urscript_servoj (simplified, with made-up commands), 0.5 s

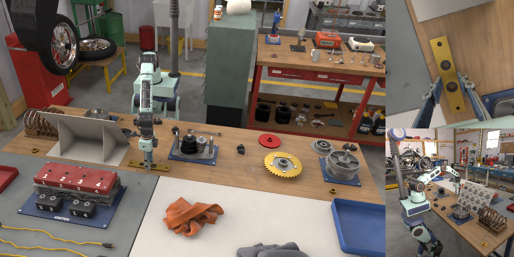R joints -15 65 -2 56 2 60 104, 665 159 23, -1 -1 -100, -100 1 1, 43. Torso joints 376. Base. Camera 1823 559 1111, -81 -12 -58, -17 99 3
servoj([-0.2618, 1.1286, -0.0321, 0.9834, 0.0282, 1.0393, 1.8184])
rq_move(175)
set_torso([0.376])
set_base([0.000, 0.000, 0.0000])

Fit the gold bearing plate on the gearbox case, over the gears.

servoj([-0.2602, 1.0585, -0.0184, 1.0003, 0.0034, 1.0872, 1.7212])
rq_move(193)
